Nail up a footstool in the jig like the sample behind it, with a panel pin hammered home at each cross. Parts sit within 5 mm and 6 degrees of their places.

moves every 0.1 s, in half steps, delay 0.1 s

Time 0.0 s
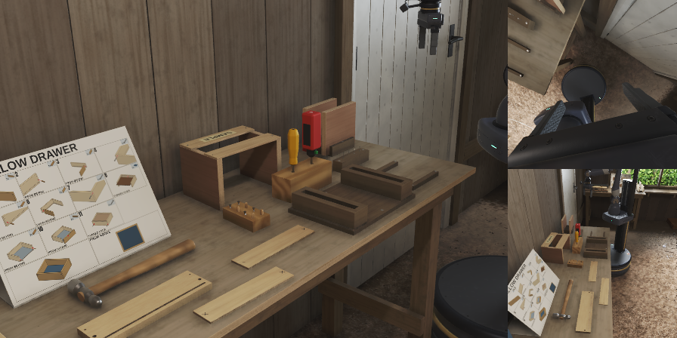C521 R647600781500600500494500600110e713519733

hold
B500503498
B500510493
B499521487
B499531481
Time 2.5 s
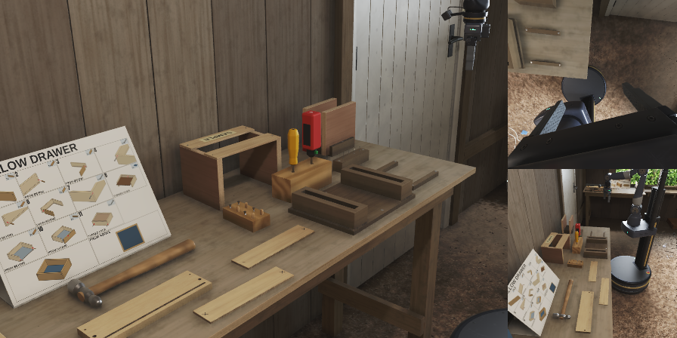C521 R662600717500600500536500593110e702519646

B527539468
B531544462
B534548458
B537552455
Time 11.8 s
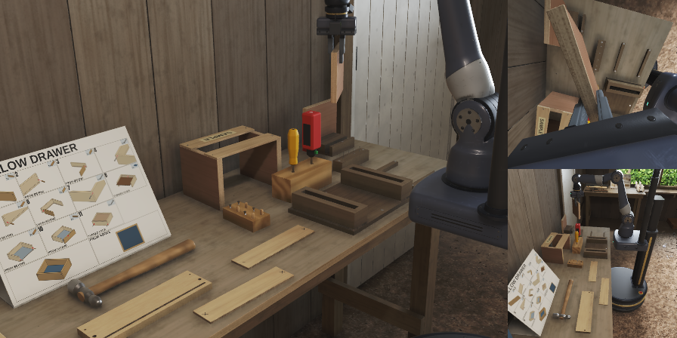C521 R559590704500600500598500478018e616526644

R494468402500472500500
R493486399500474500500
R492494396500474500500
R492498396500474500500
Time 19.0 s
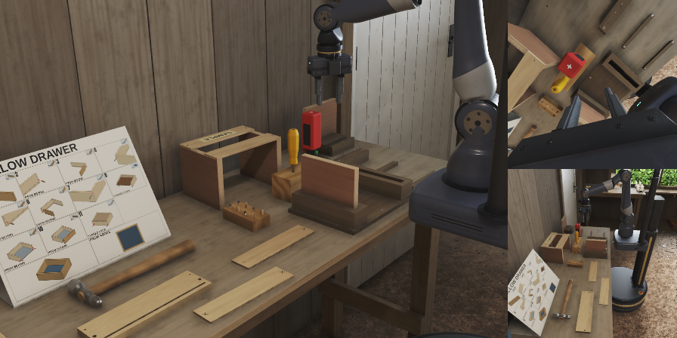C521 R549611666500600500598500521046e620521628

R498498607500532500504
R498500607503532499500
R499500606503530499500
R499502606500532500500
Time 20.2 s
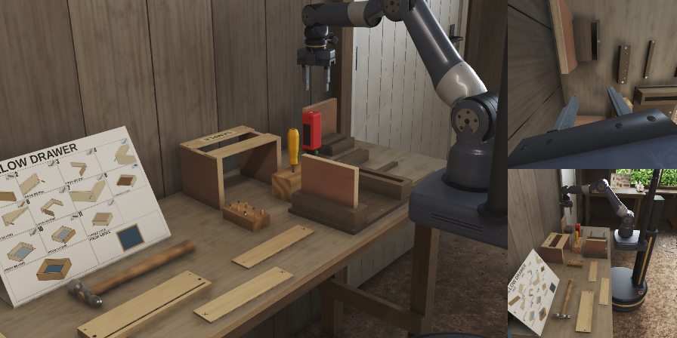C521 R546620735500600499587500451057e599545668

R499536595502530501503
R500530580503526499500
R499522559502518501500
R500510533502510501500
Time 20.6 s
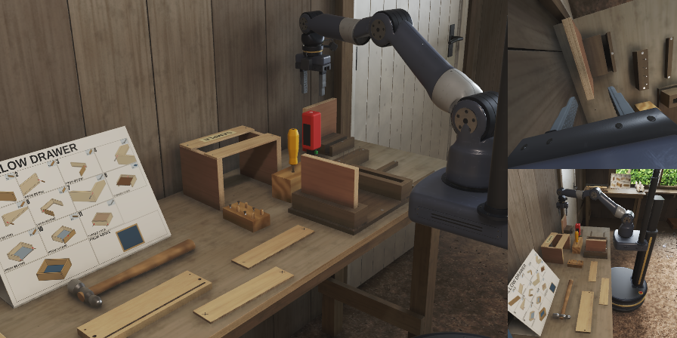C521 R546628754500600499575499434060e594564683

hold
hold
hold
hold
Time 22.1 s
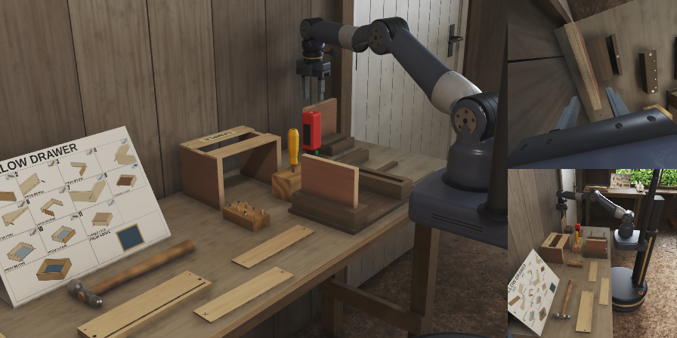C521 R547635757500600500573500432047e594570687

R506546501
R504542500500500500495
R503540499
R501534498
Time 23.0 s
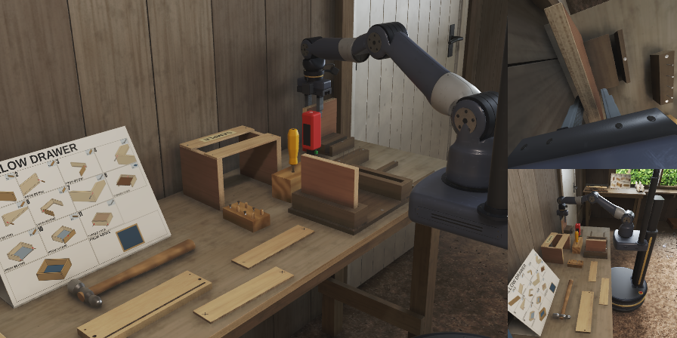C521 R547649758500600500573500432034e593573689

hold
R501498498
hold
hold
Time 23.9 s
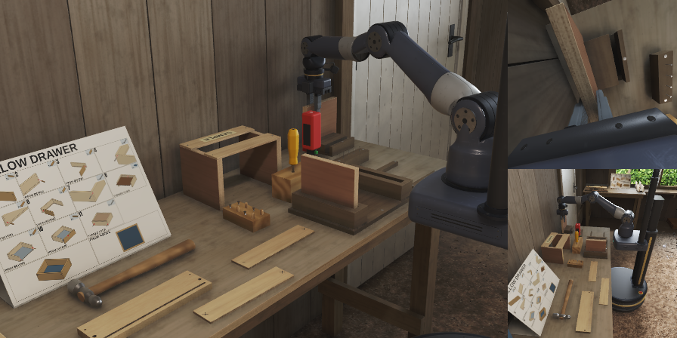C521 R547646758500600500573500432018e594573688

R512438475500490500500
R524448449497478496500
R529466430499470497500
R531474420500466500500
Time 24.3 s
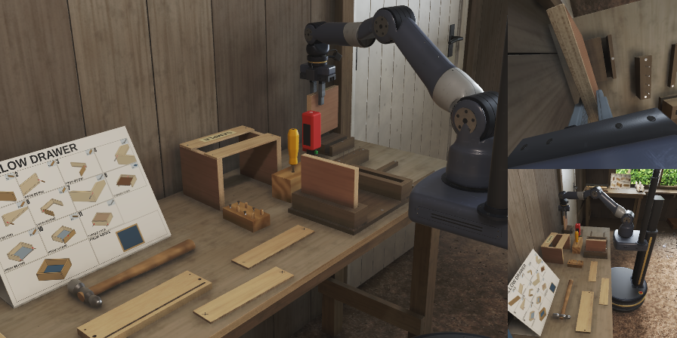C521 R550635750500600499580500441018e596562683

R532474418500466500500
R531474420500466500500
R531476420500466500500
R531478420500466500500
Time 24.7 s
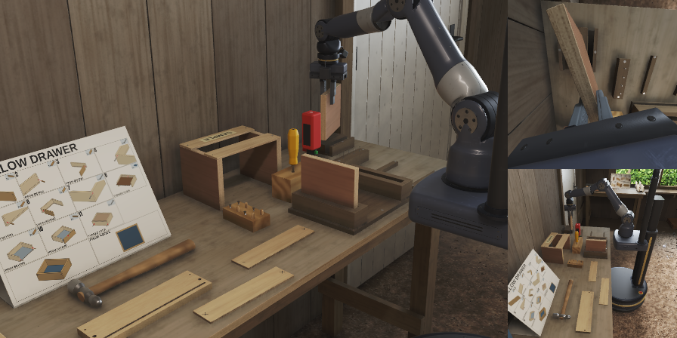C521 R557631733500600500593500464018e603544670

R531482420501466498500
R532488418501466498500
R534492419500466500500
R534494419498466499500
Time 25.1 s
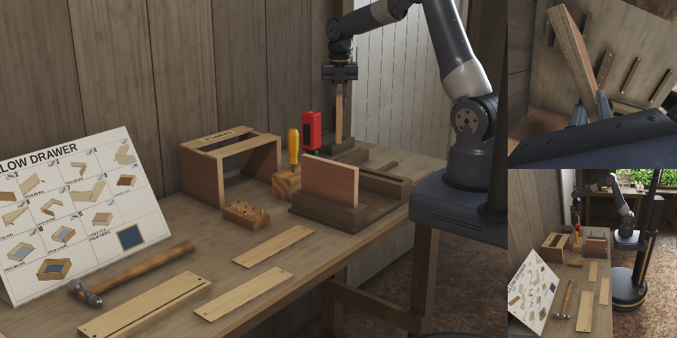C521 R564628715500600500599500489018e610532656

R532496418498466499500
R532498418500466500500
R532498418500466500500
R535498417500466500500
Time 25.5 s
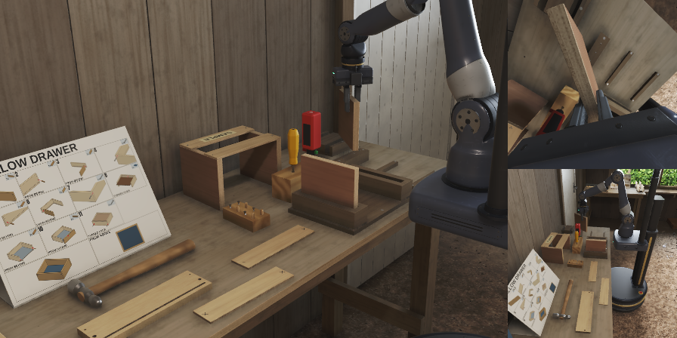C521 R571628697500600500599500516018e618525644

R533500416500464500500
R532504418500466500500
R532506418500466500500
R534506419500466500500
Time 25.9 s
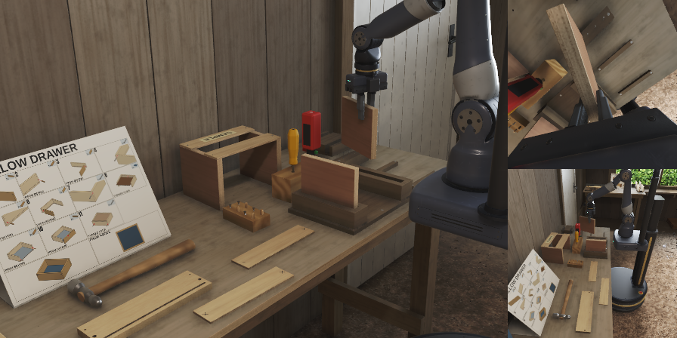C521 R578629679500600500591500541018e626521631

R533506421498466499500
R531506422498466499500
R530506423500468500500
R526504437500474500500
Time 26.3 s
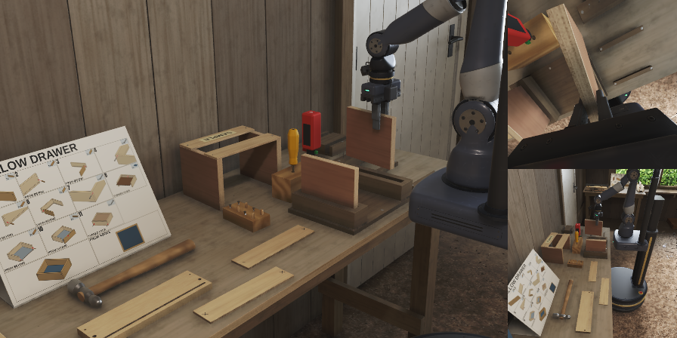C521 R586630659500600500575500566018e639519619

R520504454500480500500
R511502477500488500500
R503498493
hold
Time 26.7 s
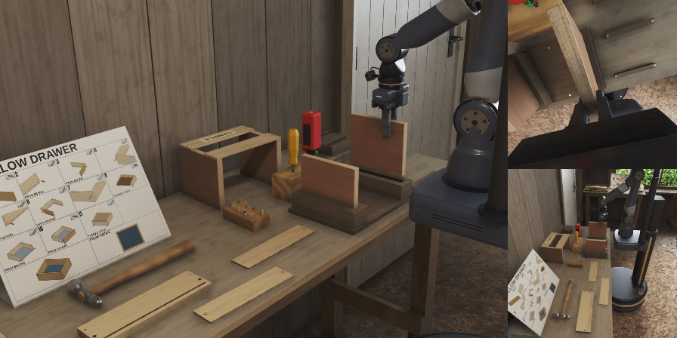C521 R589631652501600500568500573018e643519616

R499498502
hold
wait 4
R501500503
hold
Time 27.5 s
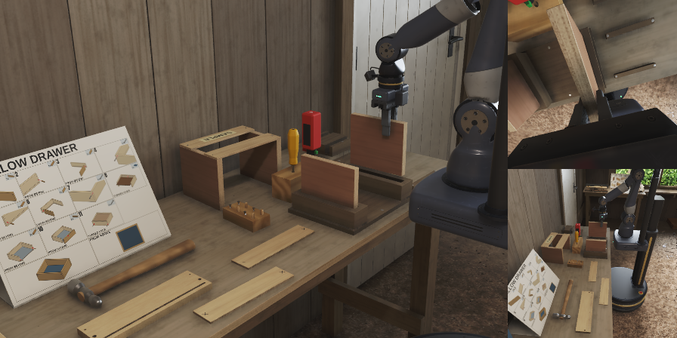C521 R589631652501600500568500573018e643519616

hold
hold
R492502507499500502500
R486508515497500501500
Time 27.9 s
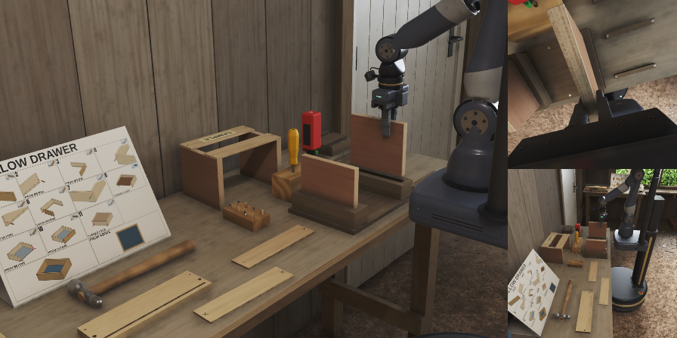C521 R589631653501600500568500573018e643519616

R486512515496500498500
R490514513
R494514508498500499500
R497512505500500500500
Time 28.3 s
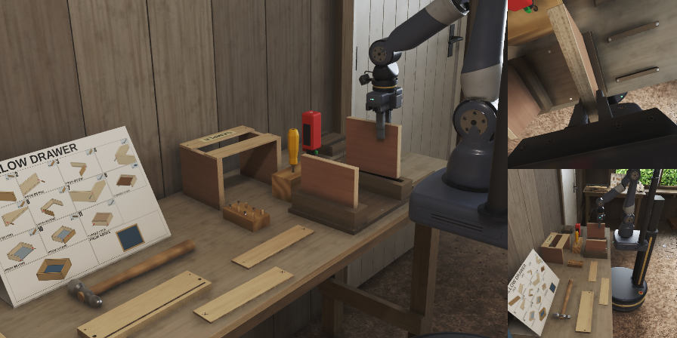C521 R586635656501600498568501573018e637519620

R499510502
R499512502500500500500
R503516499501500503500
R506522496501500503500
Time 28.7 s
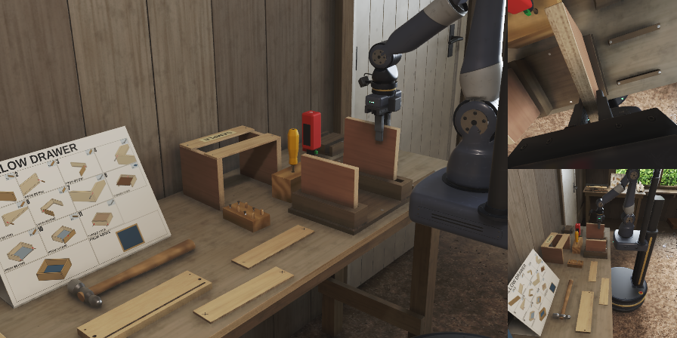C521 R585637656500600499568501573018e635519621

R504530497500500500500
R501540498
R500544500
R498540504
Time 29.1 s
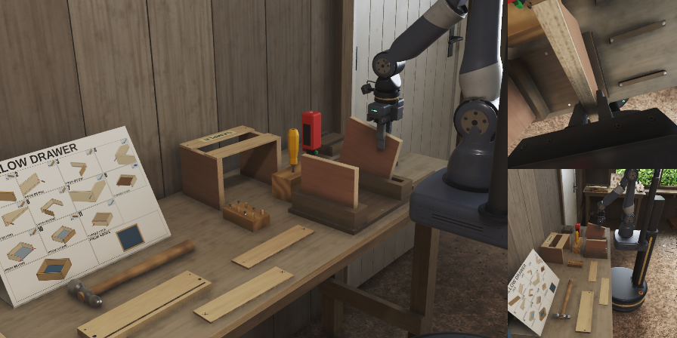C521 R586642655498600501568500573018e633519623

R496528505
hold
hold
R498504504
R503492499499500497500
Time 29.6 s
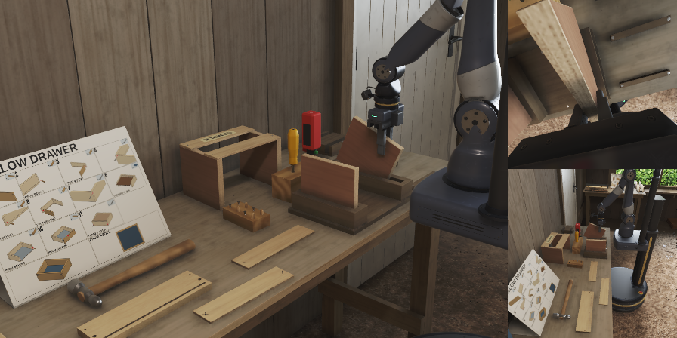C521 R587645655499600500568500573018e629520625

R505480494492500489500
R511470492484500483500
R513466491477500478500
R513466491476500475500
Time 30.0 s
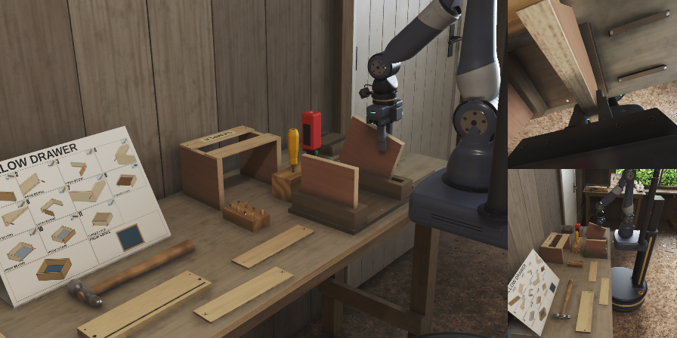C521 R588642654506600494568500573018e630520625

R511468492480500477500
R508472493484500482500
R506484496492500489500
R503494499
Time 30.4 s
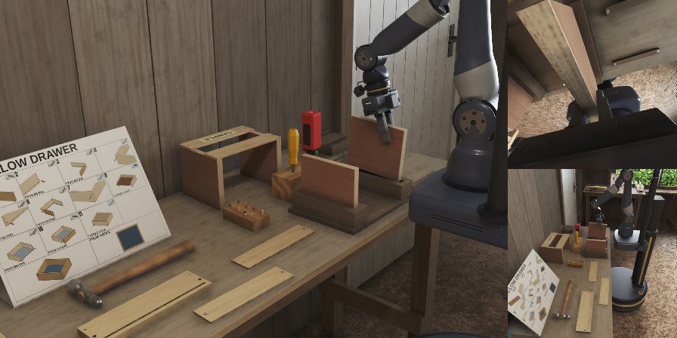C521 R590635652523595478568500573018e626521629

hold
hold
R504502497494500495500
R507506494489498490500
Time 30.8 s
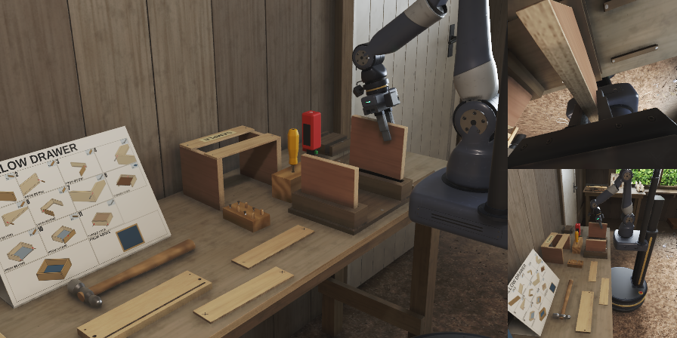C521 R590635651525594477568500573018e625521629

R503508499
R496510503
R499512502501500503500
R503512499503500504500
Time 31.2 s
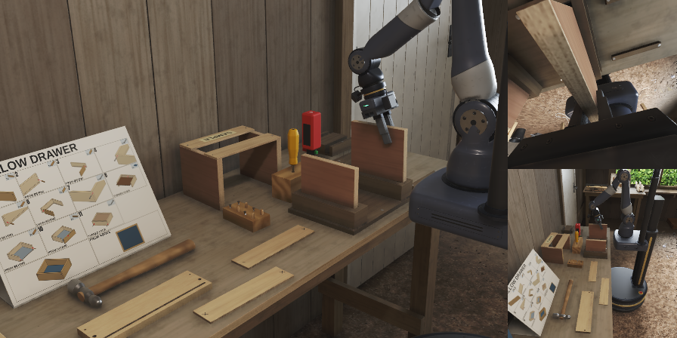C521 R590637651529592473568500574018e621522632

R504520495505500504500
R507528494505500504500
R511526492
hold
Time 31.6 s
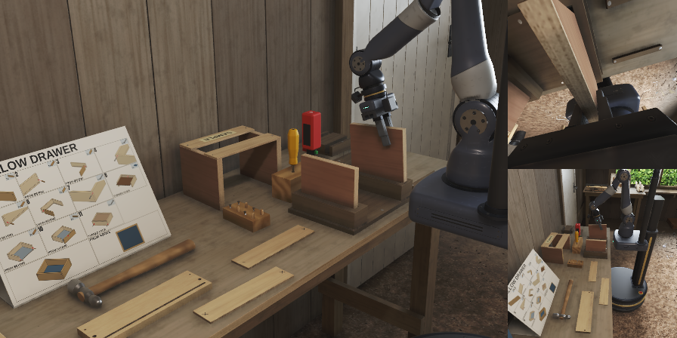C521 R590639652527593474568500573018e621522632

hold
hold
R504504497
R503498499
R498494504503500504500
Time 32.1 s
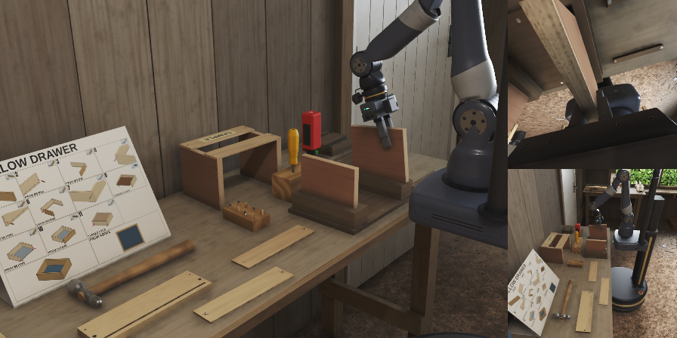C521 R590639651527593475568500573018e621522632

R494492508506500507500
R491494509
R494500508
R498506504503500504500
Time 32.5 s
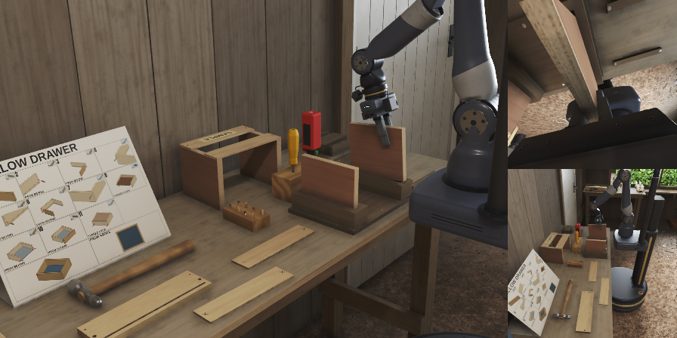C521 R589638652524594477568500573018e622522631

R504510497506500505500
R507512494505500504500
R507518494503500504500
R508520493
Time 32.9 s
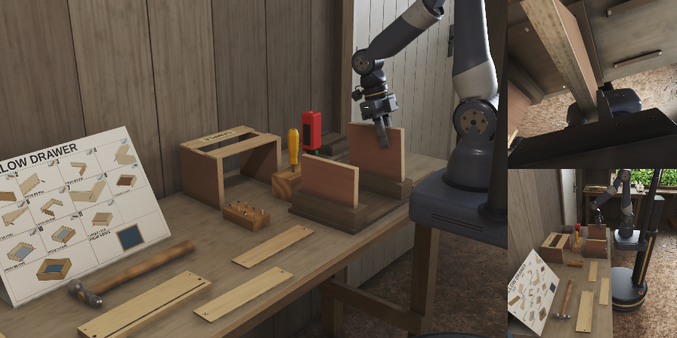C521 R589639653523595479568500573018e622521631

hold
hold
hold
hold
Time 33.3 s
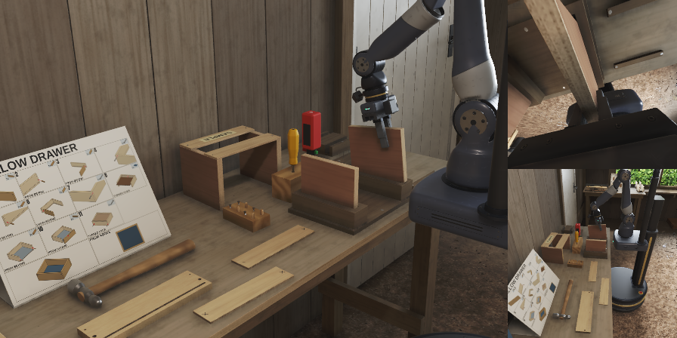C521 R589640652522595479568500573018e622521631

R504502497
R502494501500500500500
R498492504
R495494506
R495498506
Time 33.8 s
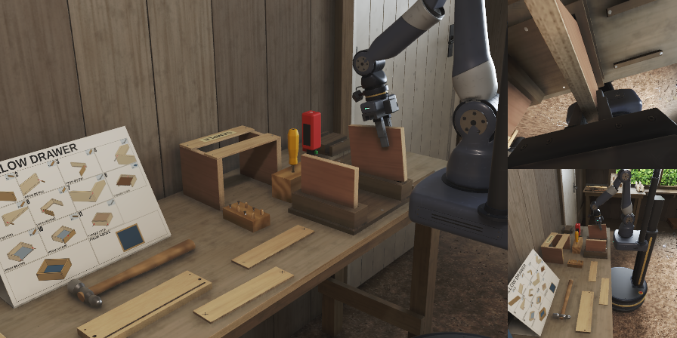C521 R589639653522595479568500573018e623521631

R496498505
hold
hold
hold
